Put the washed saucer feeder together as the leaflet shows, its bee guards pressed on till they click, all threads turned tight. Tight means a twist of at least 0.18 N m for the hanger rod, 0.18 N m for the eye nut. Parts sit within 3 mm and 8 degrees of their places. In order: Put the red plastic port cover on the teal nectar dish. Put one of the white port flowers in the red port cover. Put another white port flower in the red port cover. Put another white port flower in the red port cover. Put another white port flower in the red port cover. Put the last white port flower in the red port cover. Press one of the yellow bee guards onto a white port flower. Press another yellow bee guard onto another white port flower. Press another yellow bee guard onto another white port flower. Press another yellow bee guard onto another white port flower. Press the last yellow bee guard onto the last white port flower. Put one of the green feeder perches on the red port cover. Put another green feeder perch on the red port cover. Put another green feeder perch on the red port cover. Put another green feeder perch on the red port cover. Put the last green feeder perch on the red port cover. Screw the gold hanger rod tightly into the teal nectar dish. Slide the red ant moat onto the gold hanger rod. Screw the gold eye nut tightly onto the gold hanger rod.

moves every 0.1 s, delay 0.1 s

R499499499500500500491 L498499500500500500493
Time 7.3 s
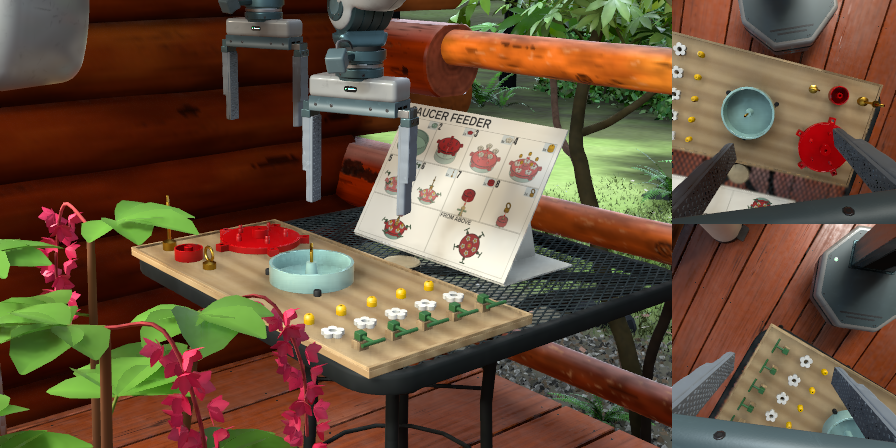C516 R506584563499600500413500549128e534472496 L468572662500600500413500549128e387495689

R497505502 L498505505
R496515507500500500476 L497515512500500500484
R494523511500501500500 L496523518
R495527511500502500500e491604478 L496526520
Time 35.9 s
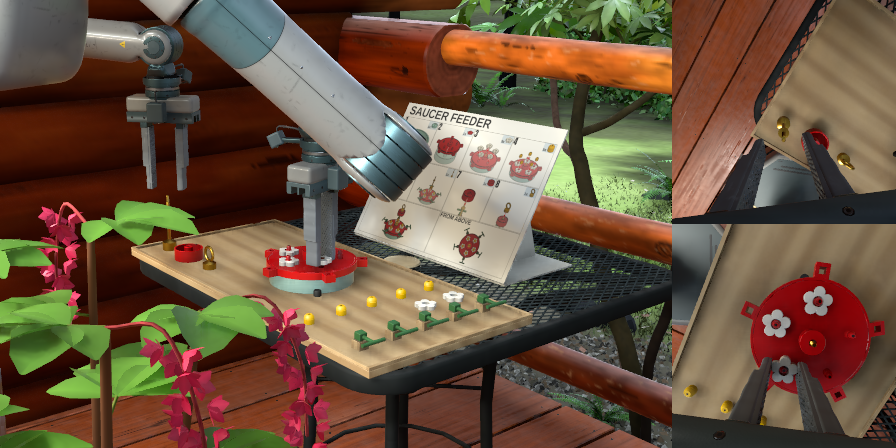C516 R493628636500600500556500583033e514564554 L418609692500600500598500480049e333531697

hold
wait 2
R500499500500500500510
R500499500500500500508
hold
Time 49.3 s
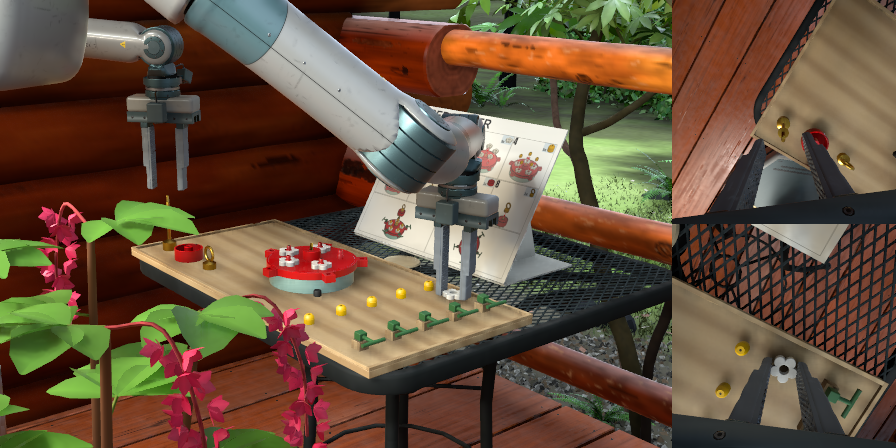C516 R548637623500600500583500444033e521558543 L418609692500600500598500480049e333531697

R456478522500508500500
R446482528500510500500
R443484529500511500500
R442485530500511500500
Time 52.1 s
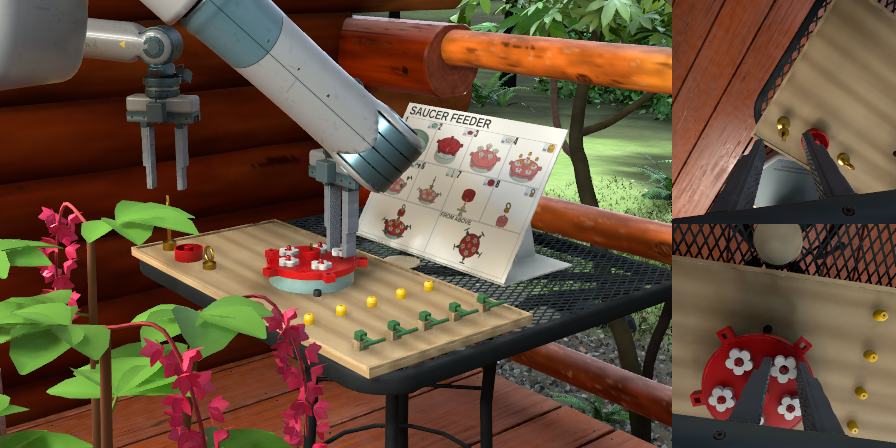C516 R501628648500600500561500421033e512564564 L418609692500600500598500480049e334531697

hold
R499506499500500500500
hold
R499503499
R499496499
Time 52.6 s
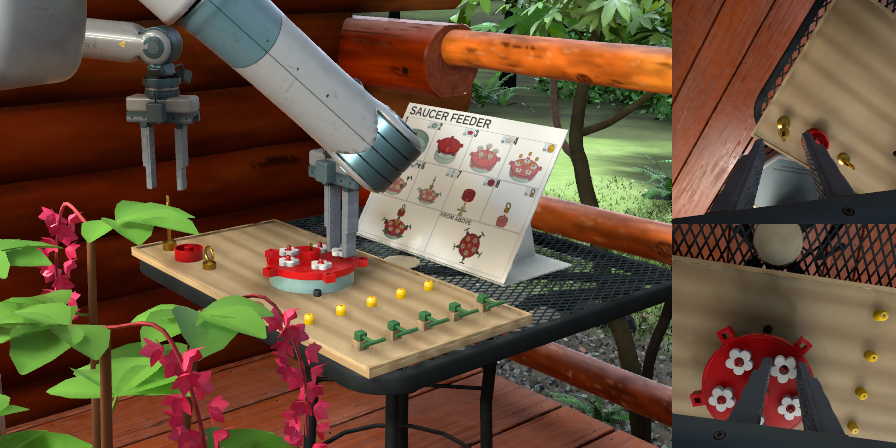C516 R501628648500600500561500421033e512564564 L418609692500600500598500480049e334531697

R499490499
R499484499
R499483499
hold
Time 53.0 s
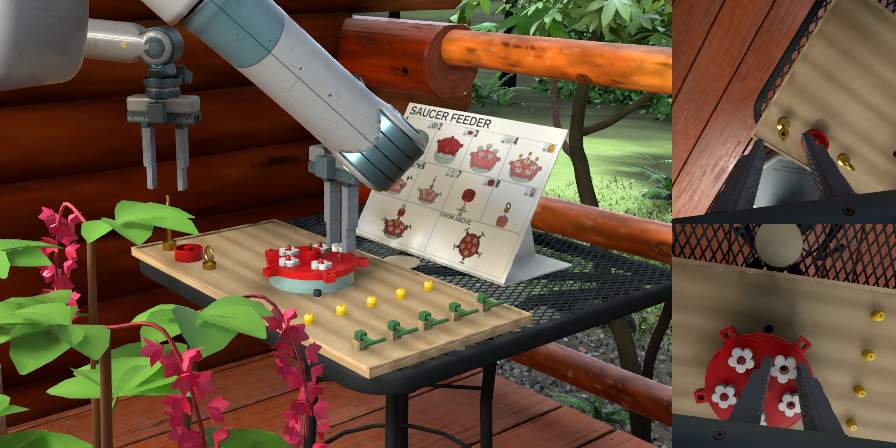C516 R501625648500600500561500421033e513563564 L418609693500600500598500480049e334531697

R499494499
hold
hold
hold
R500506499
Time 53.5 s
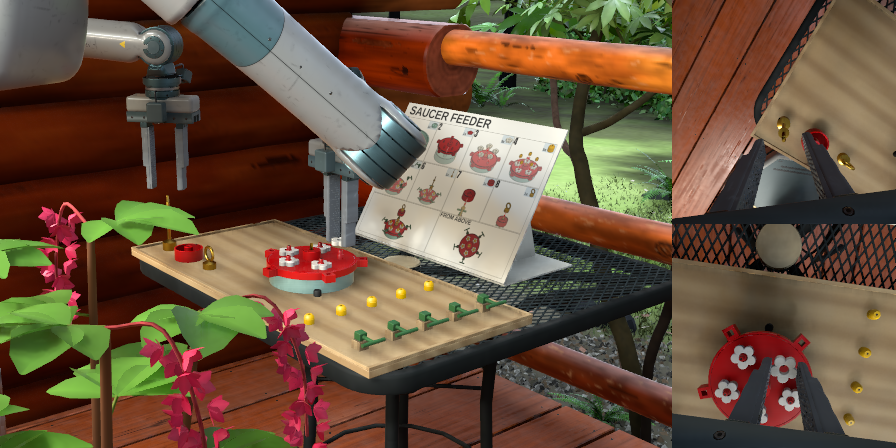C516 R501623648500600500561500421033e513562564 L418609692500600500598500480049e333531697

R499512499
R499517499
R499517500
R500512500
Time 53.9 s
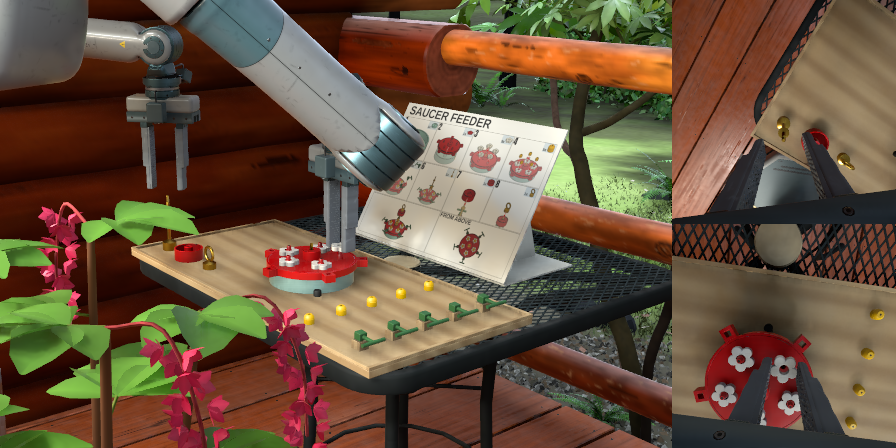C516 R501626648500600500561500421033e512563564 L418609692500600500598500480049e333531697

hold
hold
R499500499
hold
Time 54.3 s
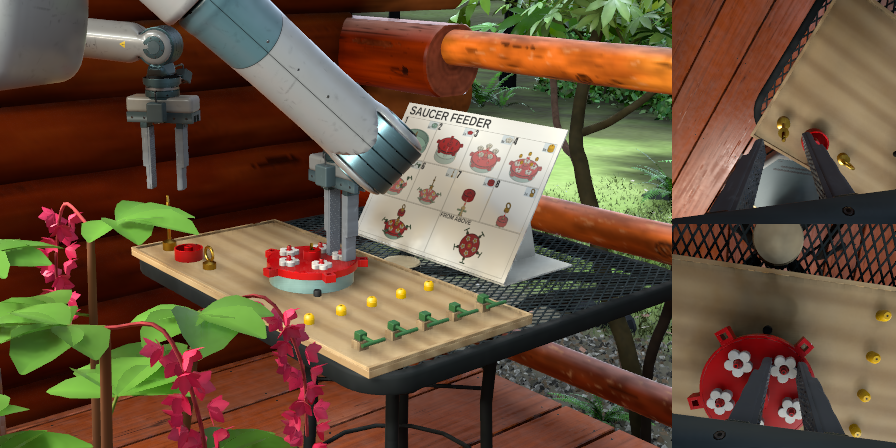C516 R501629648500600500561500421033e512564563 L418609692500600500598500480049e333531697

hold
R499499499500500500510
R499499499500500500508
hold
hold
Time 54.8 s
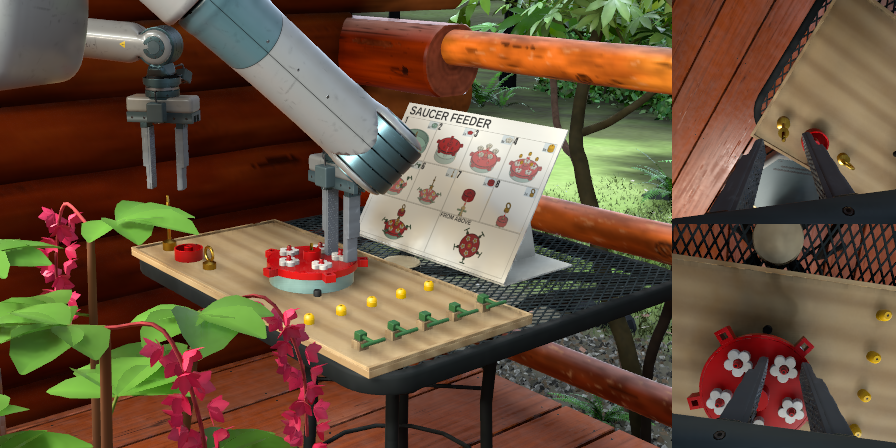C516 R501630648500600500561500421043e512564563 L418609692500600500598500480049e333531697

R500493499
R500482499
R498473492
R494472477
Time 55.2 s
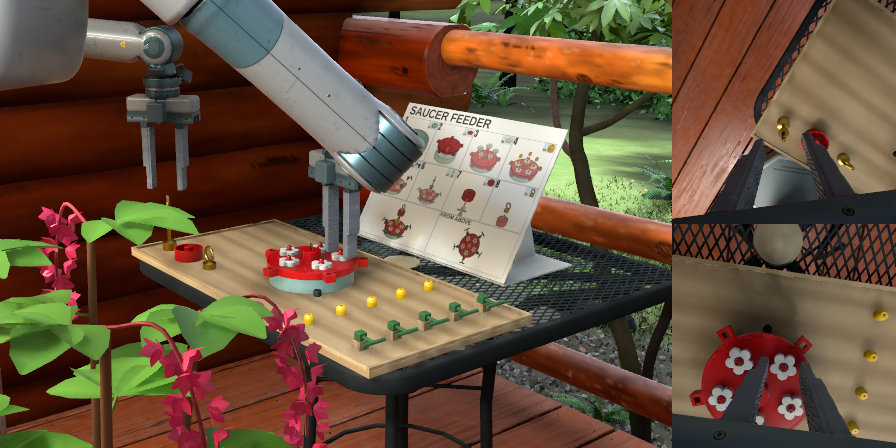C516 R501627648500600500561500421041e512564563 L418609692500600500598500480049e333531697

R490481459
R486494445
R485505438500500500496
R484510435
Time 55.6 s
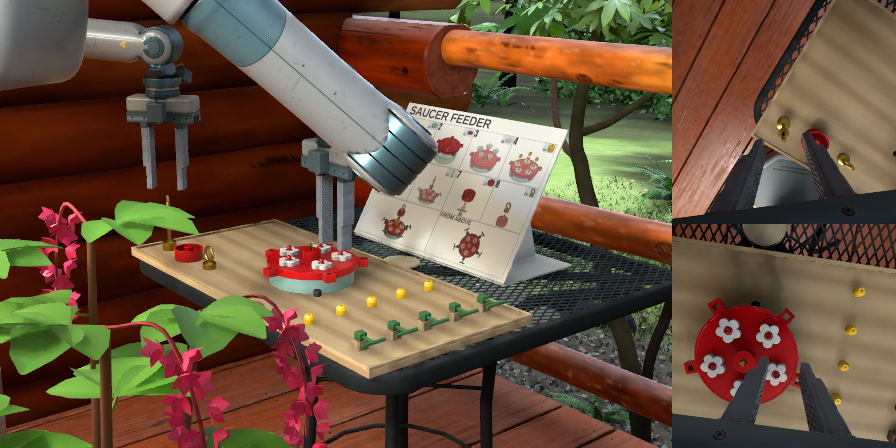C516 R498622632501600501561500421038e517563549 L418609692500600500598500480049e333531697

R484512435
R484512435
R484511436
R485510438
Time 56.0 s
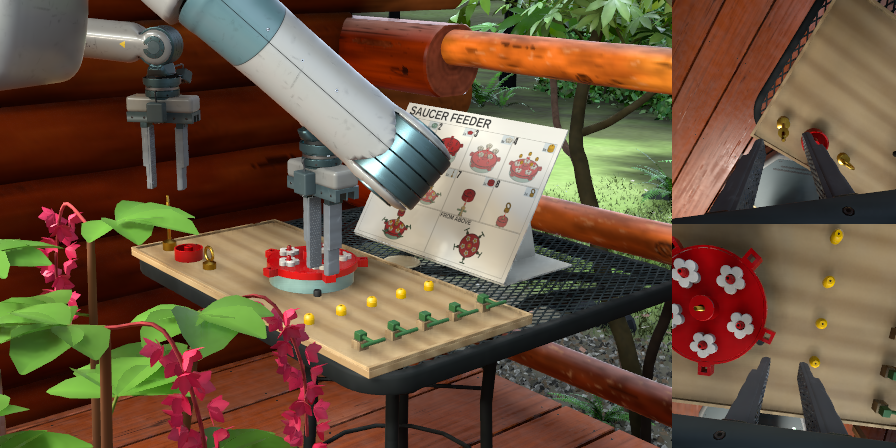C516 R493625613501600501561500421037e518562534 L418609692500600500598500480049e333531697

R486511448499500501497
R490512463
R494511478
hold
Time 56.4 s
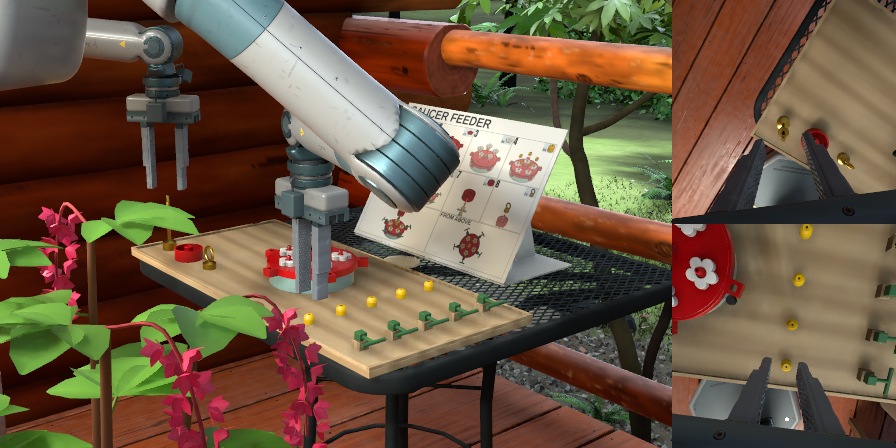C516 R489630596500600500561500421034e518558516 L418609692500600500598500480049e334531697

hold
hold
hold
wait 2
R498508500
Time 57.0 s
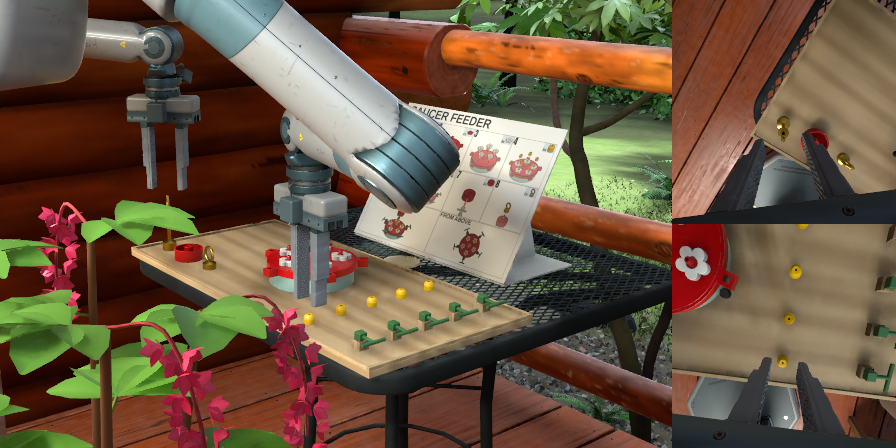C516 R489631595500600500561500421034e518558515 L418609692500600500598500480049e334531697

R498517500
R497523500
R499521500
R499514500
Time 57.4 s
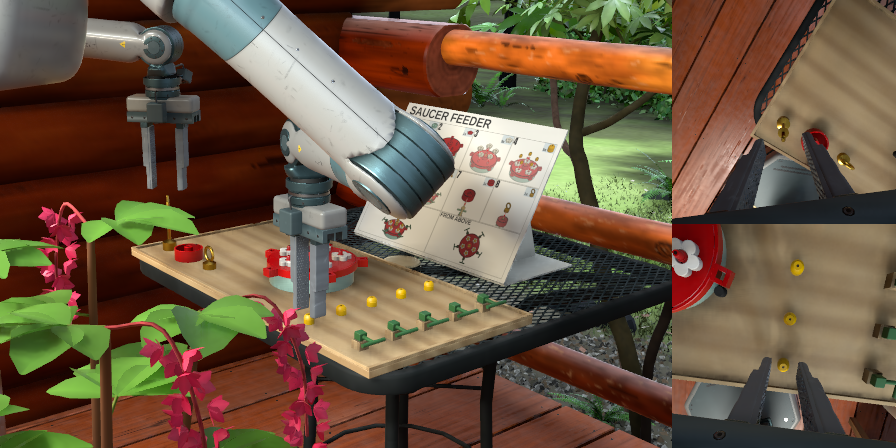C516 R489636595500600500561500421034e517560515 L418609692500600500598500480049e334531697

hold
R499501499
hold
R499499499500500500466
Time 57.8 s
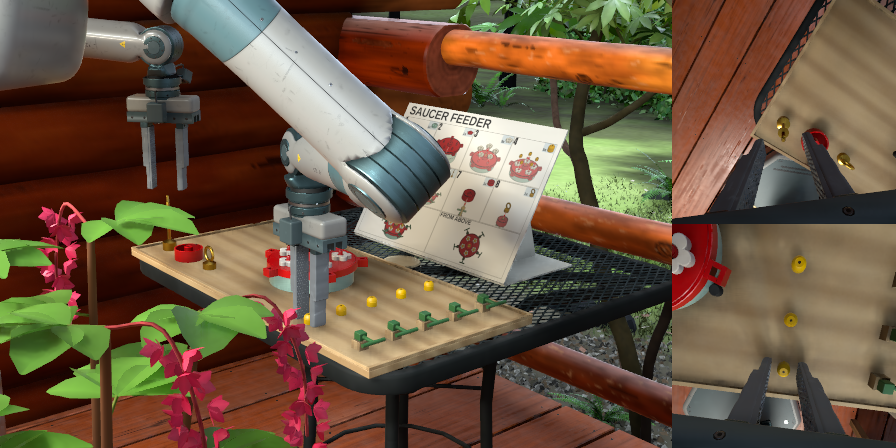C516 R489639595500600500561500421034e516561515 L418609692500600500598500480049e334531697

hold
hold
hold
R499497500
R499487502
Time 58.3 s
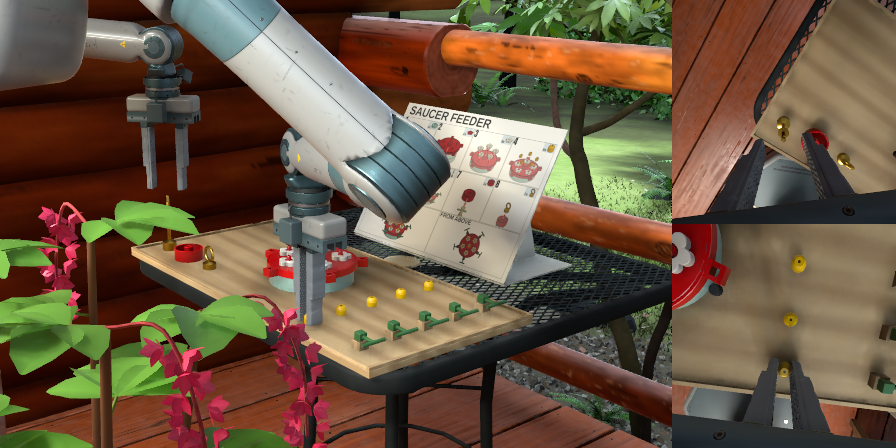C516 R489639595500600500561500421016e516561515 L418609692500600500598500480049e334531697

R497477507
R494472524
R490474542
R486477557
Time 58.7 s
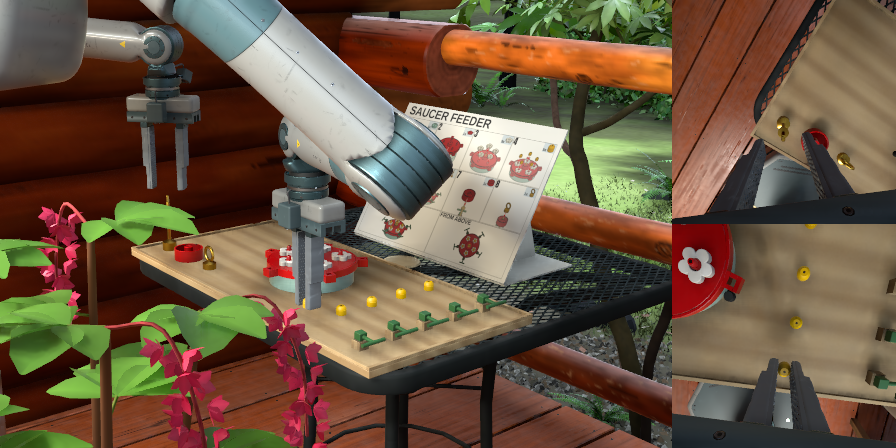C516 R488632599500600500561500421016e517561518 L418609692500600500598500480049e334531697

R485480563
R485481564e491512570
R485482563e495502570
R487483557501500499500e499495564
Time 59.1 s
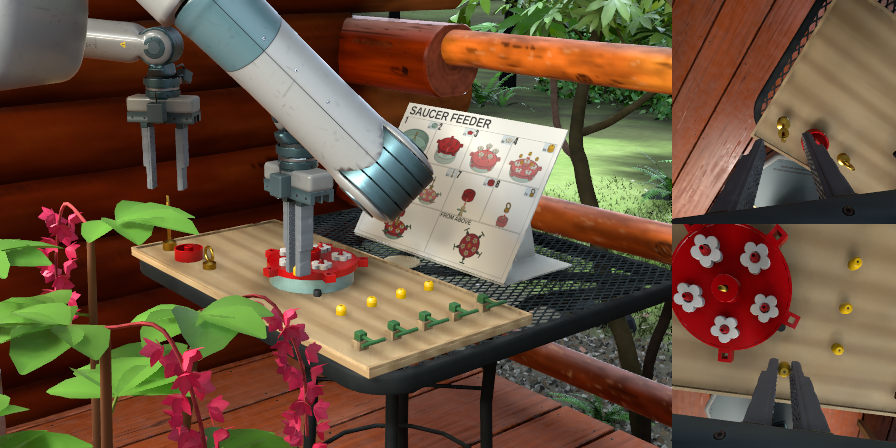C516 R483626620500600499561500421016e513567538 L418609692500600500598500480049e334531697

R488485549e502488556
R491489537e501489542
R493492528
R495497517
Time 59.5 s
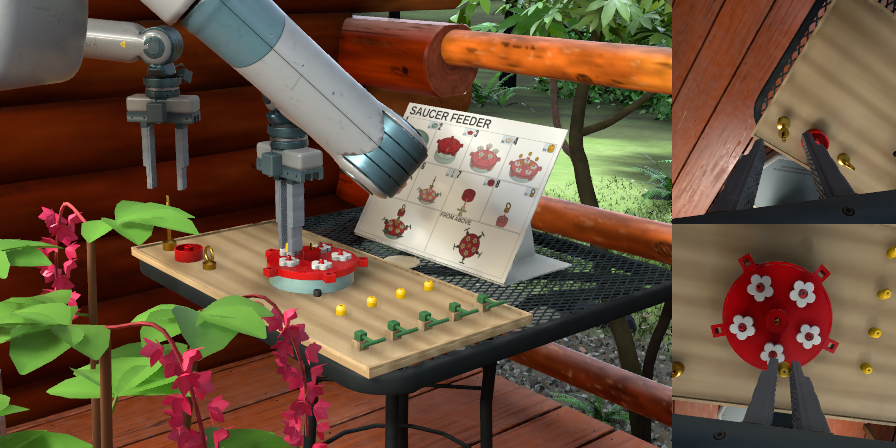C516 R479622636501600500561499421016e513564558 L418609692500600500598500480049e334531697

R497501509
hold
R499502501
hold
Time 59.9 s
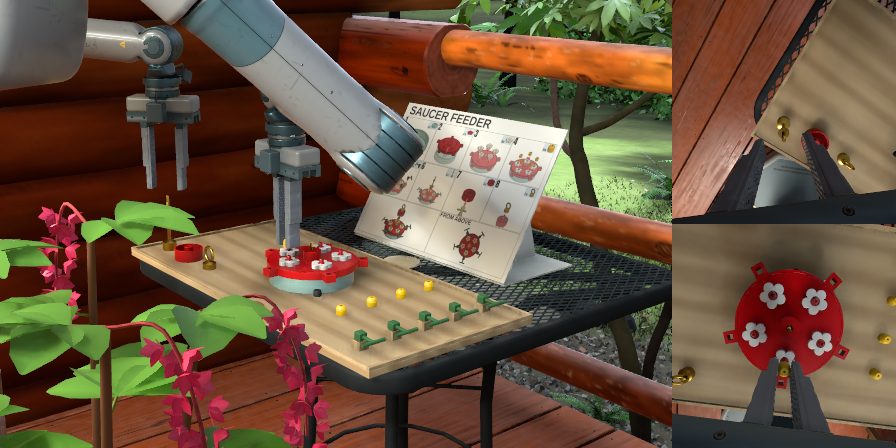C516 R479622640500600500561500421016e512564562 L418609692500600500598500480049e334531697

hold
R500499499
hold
R500501499
R500506499
R500510499
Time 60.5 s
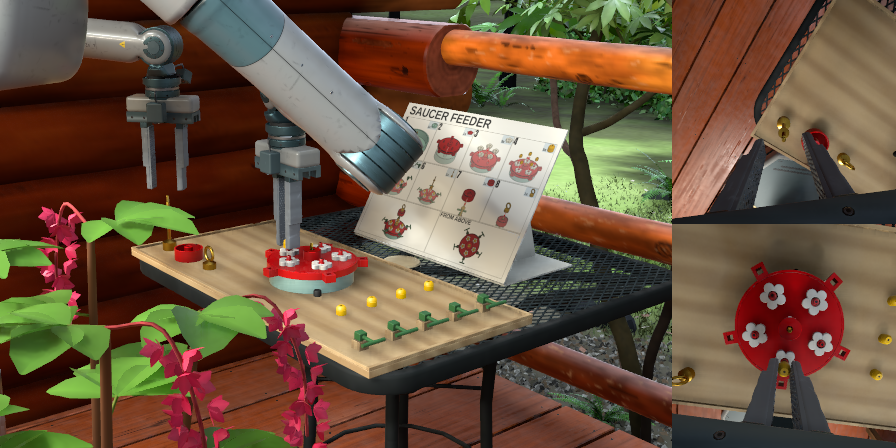C516 R479622640500600500561500421016e512564562 L418609692500600500598500480049e333531697

R500513499
R500512499
R500511499
R500509499
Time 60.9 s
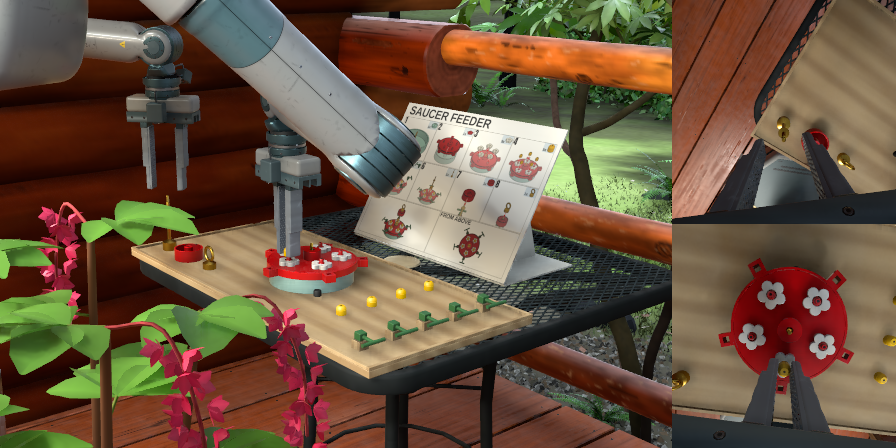C516 R479626640500600500561500421016e511565562 L418609692500600500598500480049e333531697

R499509500
R499510500
hold
R499506499
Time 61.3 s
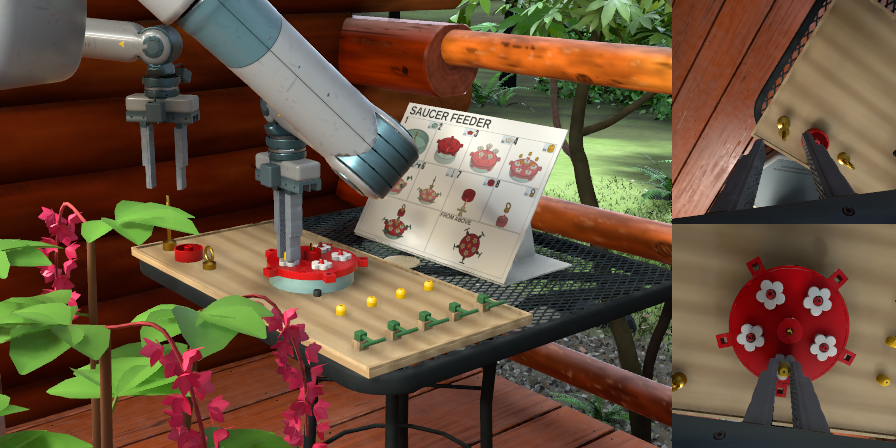C516 R479627640501600500561500421016e511565562 L418609692501600500598499480049e334531697

R499501499
R498499499
R498498499
hold
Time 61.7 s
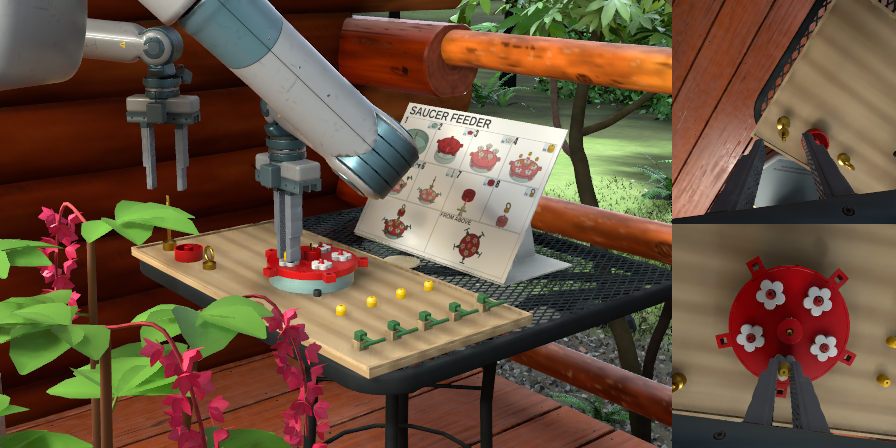C516 R479628640501600500561500421016e511566561 L418610692500600500598500480049e334531697

hold
hold
hold
R500499499
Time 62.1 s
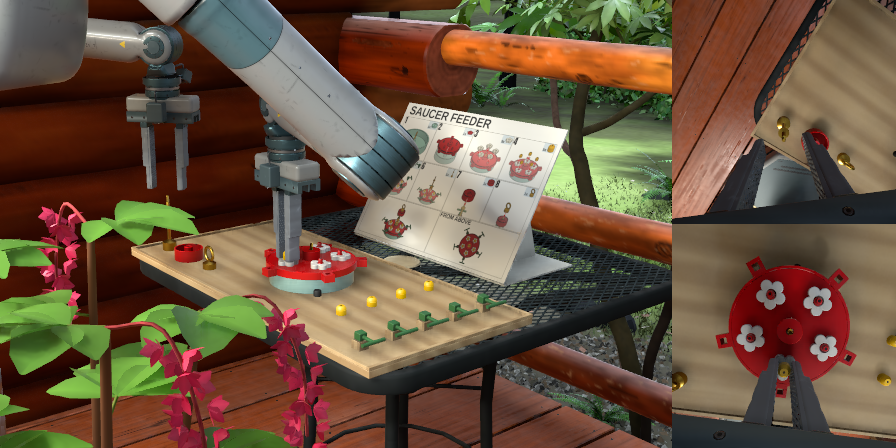C516 R478628640500600500561500421016e511566561 L418609692500600500598500480049e333531697

R500499499500499500510
hold
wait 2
R499497499
R499488499
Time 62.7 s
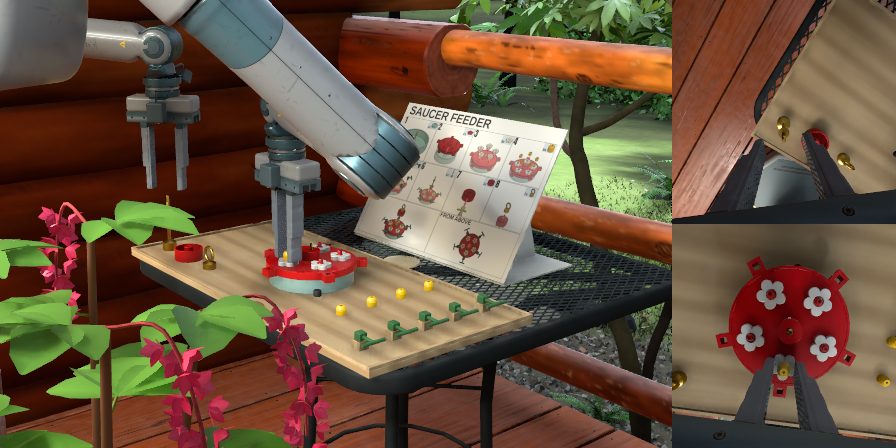C516 R479627640500600500562500421026e511566561 L418609692500600500598500480049e333531697

R501479497
R510479485
R519485470500500500504
R527497456
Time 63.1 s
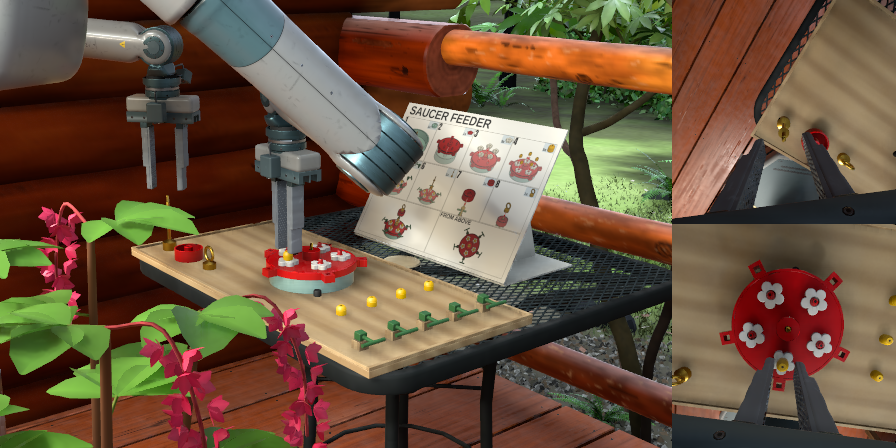C516 R479623639500600500562500421026e513564561 L418609692500600500598500480049e333531697

R531506450
R533512447
R533514447500500500504
R532514449
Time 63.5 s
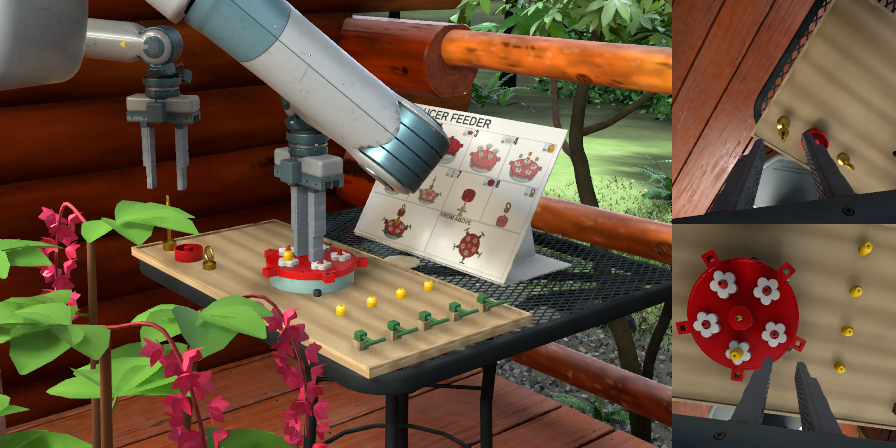C516 R489623624500600501562500421030e520559544 L418609692500600500598500480049e333531697

R529513454
R522513465
R514513477
R507509488
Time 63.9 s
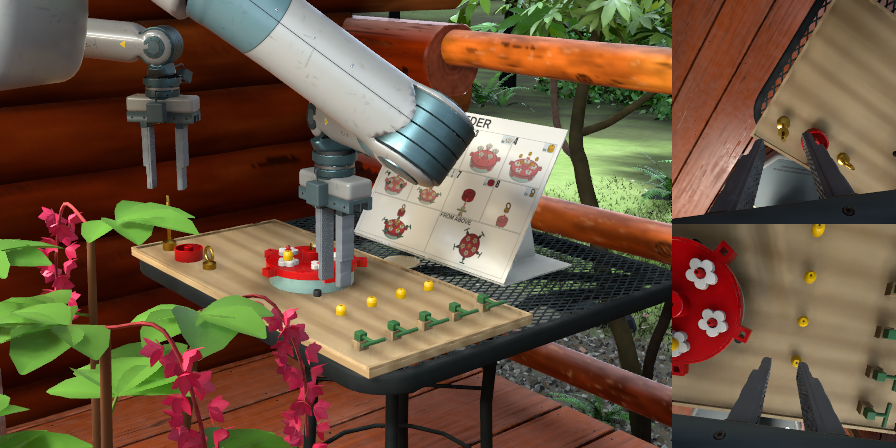C516 R500628608500600501562500421034e524553527 L418609692500600500598500480049e333531697

hold
hold
hold
R498508500499501500500
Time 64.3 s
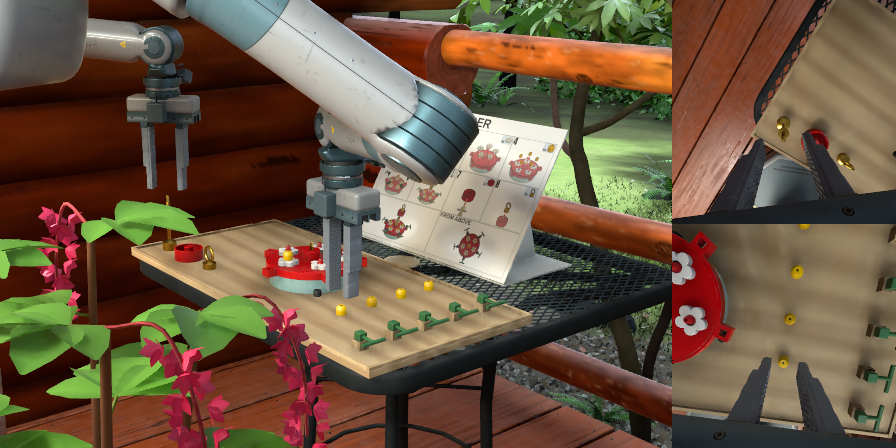C516 R502631605500600500562500421034e525552524 L418609692500600500598500480049e334531697

R498517500
R497523500
R498521500
R499513499
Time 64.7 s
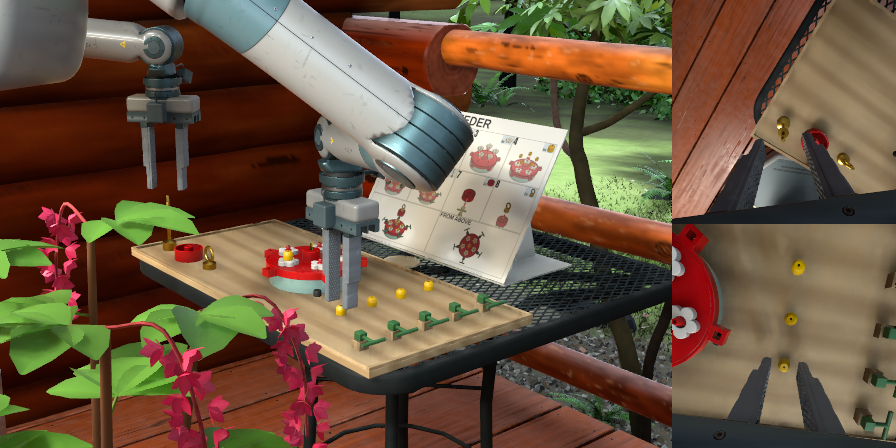C516 R501636605500600499561500421034e523554525 L418609692500600500598500480049e334531697

R499506499
hold
hold
R499499500500500500466
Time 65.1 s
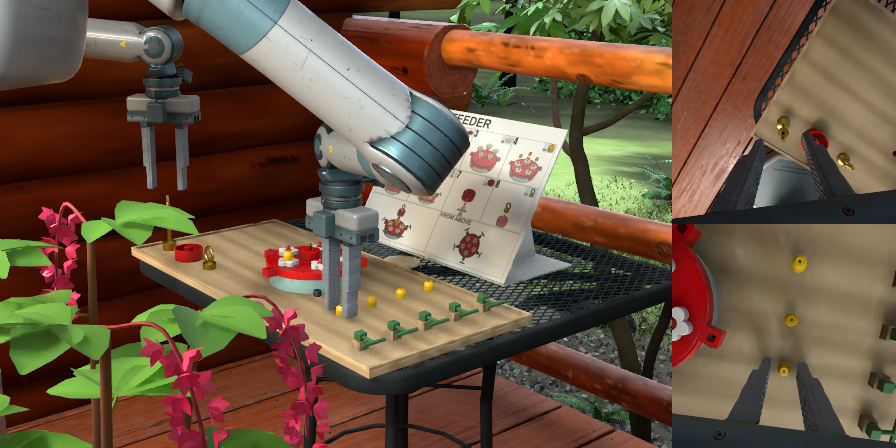C516 R501639605500600500561500421034e522555525 L418609692500600500598500480049e334531697

hold
hold
hold
R499497499
R498487500
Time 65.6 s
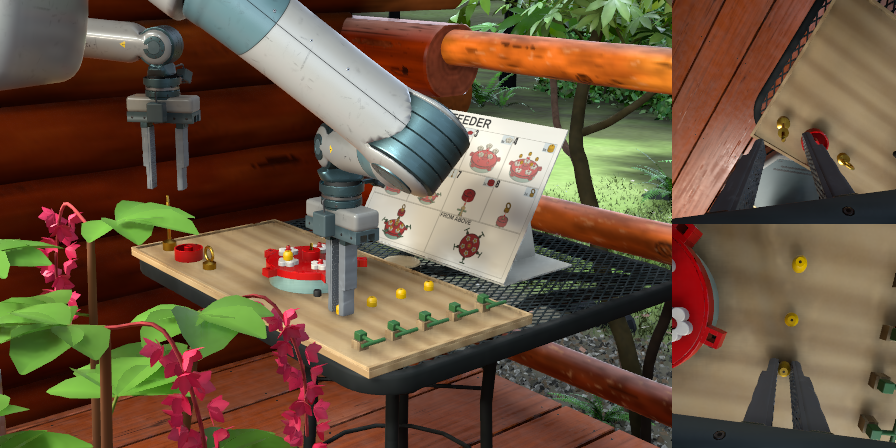C516 R501639605500600499561500421016e522555525 L418609692500600500598500480049e334531697

R497476505
R490469520
R483469537
R476473552
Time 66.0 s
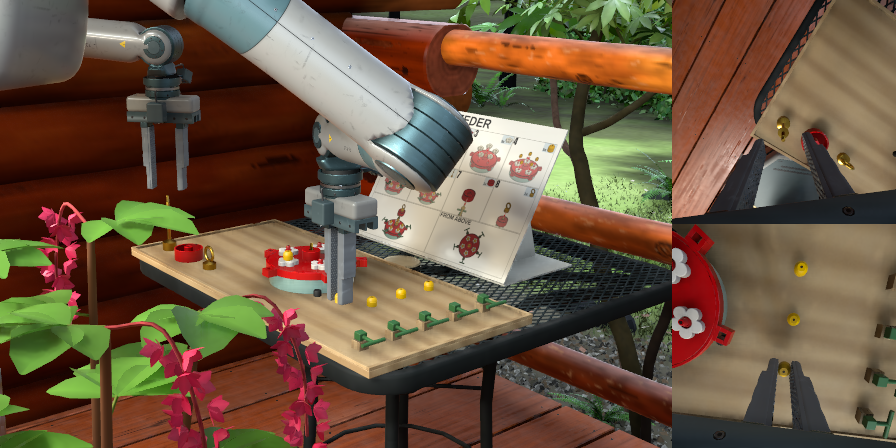C516 R500633607500600500561500421016e523554526 L418609692500600500598500480049e334531697

R473478559
R471480561
R471481561
R471481561
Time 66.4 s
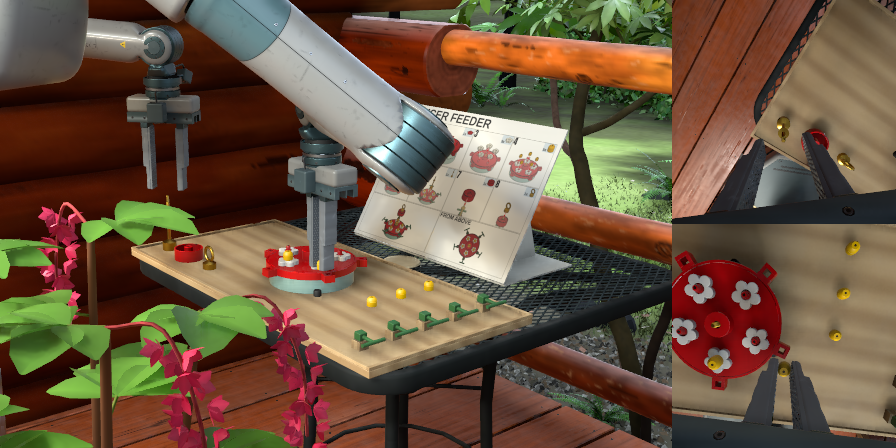C516 R491625628500600499561499421016e518561551 L418609692500600500598500480049e334531697

R472482559
R474485554
R478489546
R484497533
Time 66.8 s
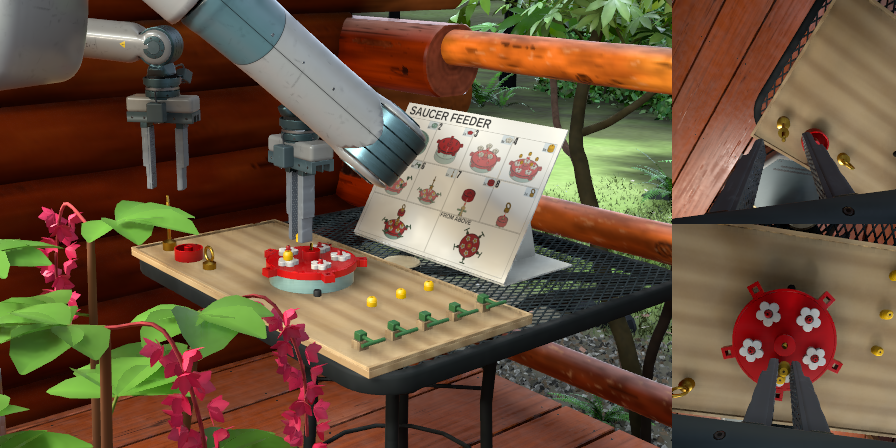C516 R483620646500600499561499421016e512562567 L418609692500600500598500480049e334531697

R490505520
R495510509
R498511503
hold
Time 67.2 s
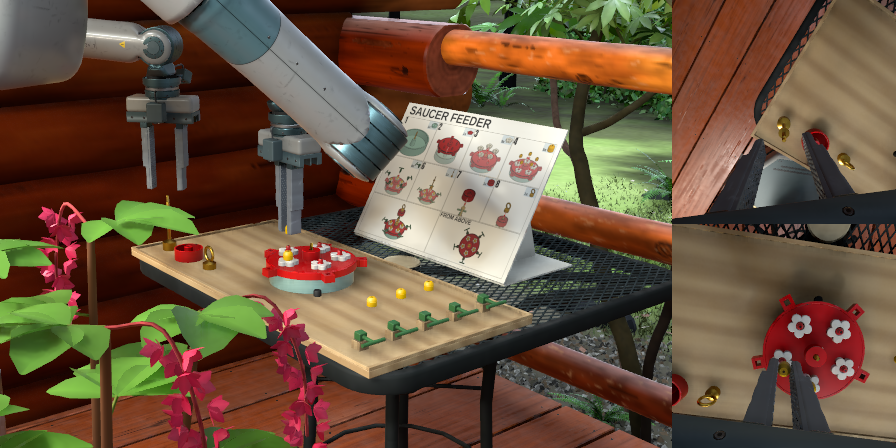C516 R478621655500600499561499421016e507563576 L418609692500600500598500480049e333531697

hold
hold
hold
R499503499
R498508498501500500500
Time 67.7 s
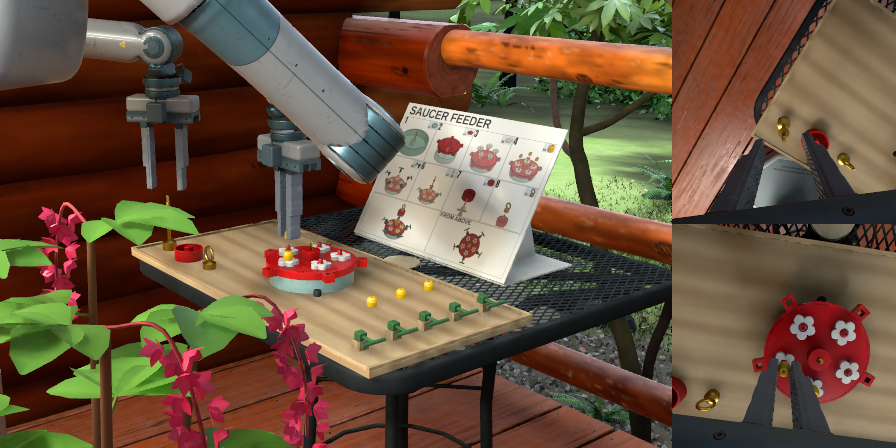C516 R478622655500600499561500421016e507563576 L418609692500600500598500480049e333531697

R497511498
R498512499
R499511499
R499510499
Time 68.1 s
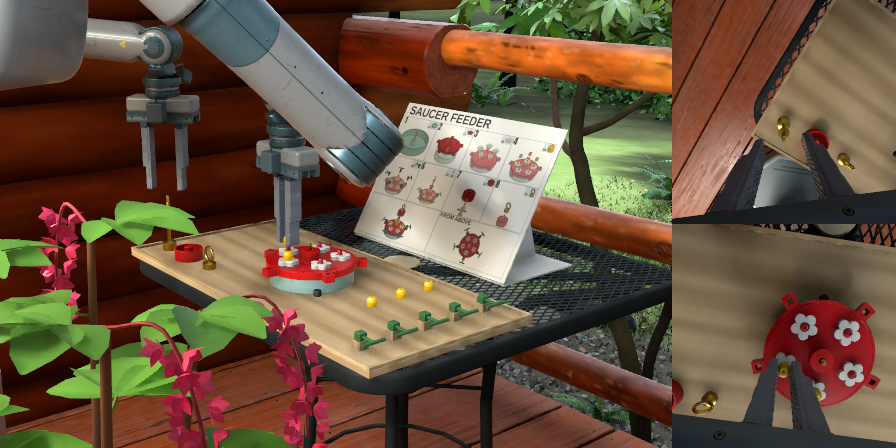C516 R478625655500600500561500421016e506564575 L418609692500600500598500480049e333531697

R499509500
R499509500
R500510499
R500508499
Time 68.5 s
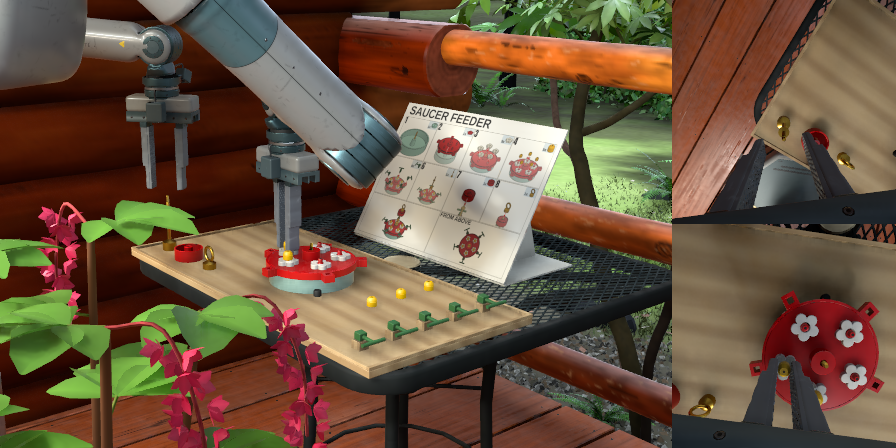C516 R478627655500600500561500421016e506565575 L418609692501600500598500480049e334531697

R500504499
R500500499
R499499499
hold
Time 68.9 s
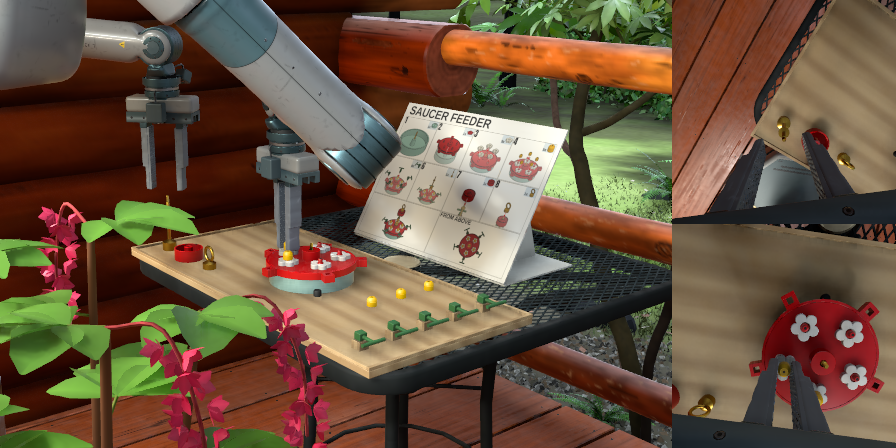C516 R478627655500600500561500421016e506565575 L418610692500600500598500480049e334531697

R499499499
hold
hold
hold
R500499499500499500510
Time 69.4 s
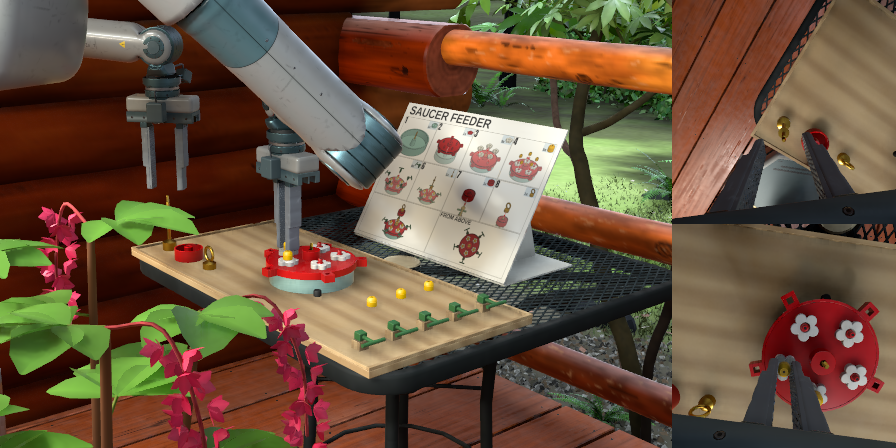C516 R478627655500600500561500421016e506565574 L418609692500600500598500480049e333531697

hold
hold
hold
R499493499
R499482499
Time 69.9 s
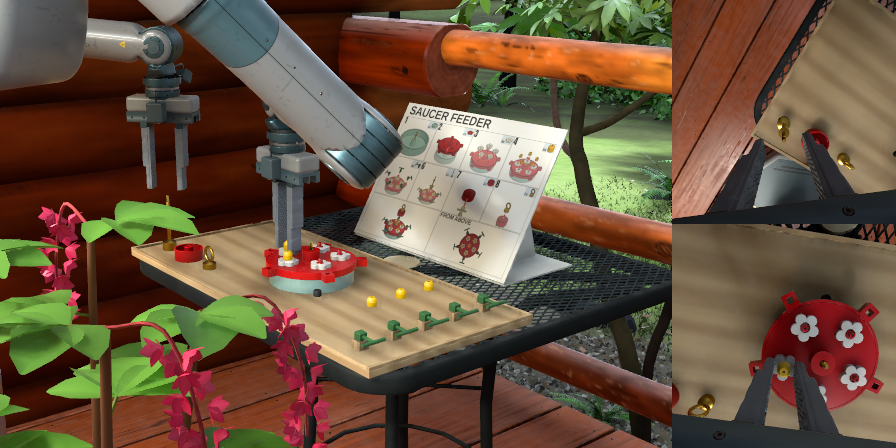C516 R478627655500600500562500421026e506565574 L418609692500600500598500480049e333531697

R506474493
R517472481
R530481467500501500503
R538494457
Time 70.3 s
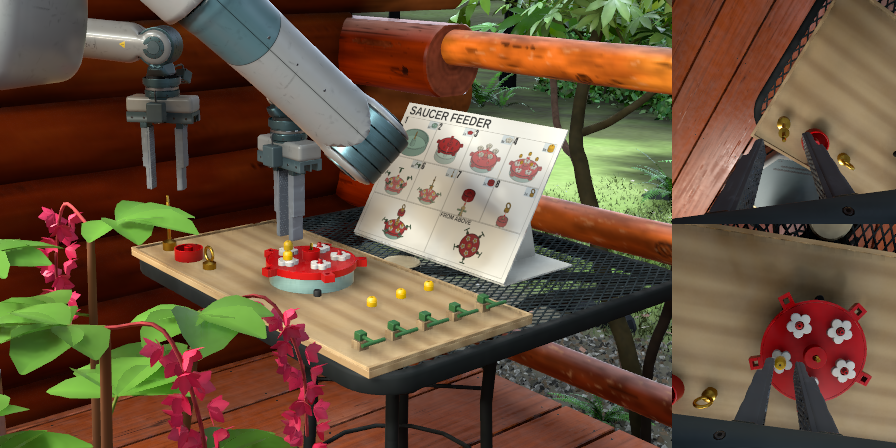C516 R480621653500600500562500421026e509563573 L418609693500600500598500480049e333531697

R542505451
R543511450
R544512449499500500503
R544513450
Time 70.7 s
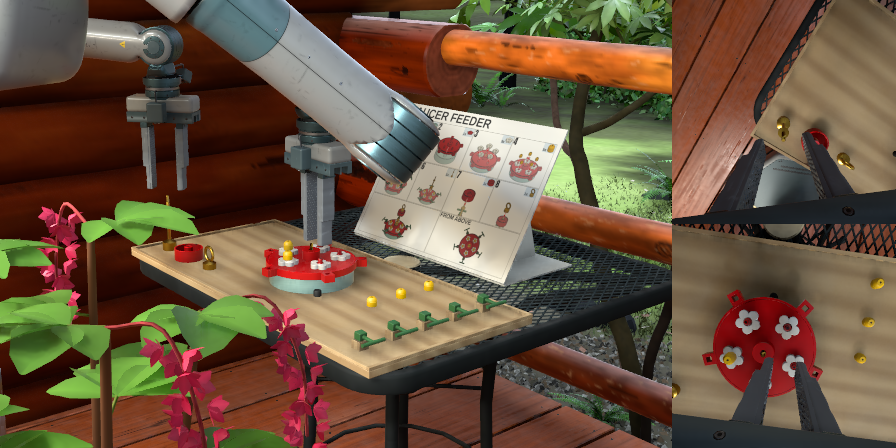C516 R493621638500600501561500421029e518559556 L418609692500600500598500480049e333531697

R543513451
R541513453
R534514462
R522517474
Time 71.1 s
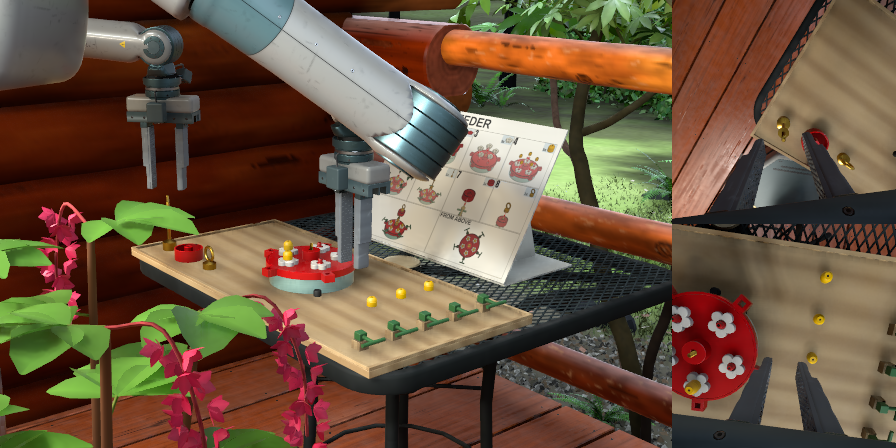C516 R508625622500600500561500421032e524554538 L418609692500600500598500480049e333531697

R511515486
R504509495
hold
R499500499
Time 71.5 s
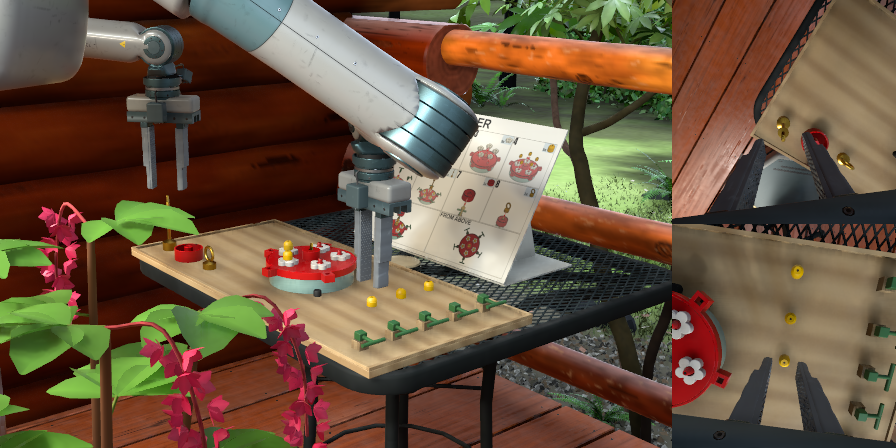C516 R514630615500600500561500421032e525552532 L418609692500600500598500480049e333531697

hold
hold
R498508499
R498517499
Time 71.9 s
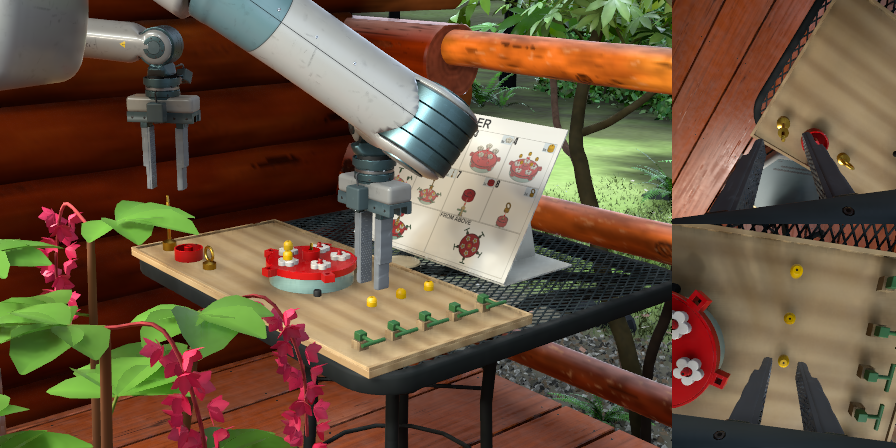C516 R514631615500600500561500421032e525552532 L418609692500600500598500480049e334531697

R498522499
R499520500
R499513500
hold
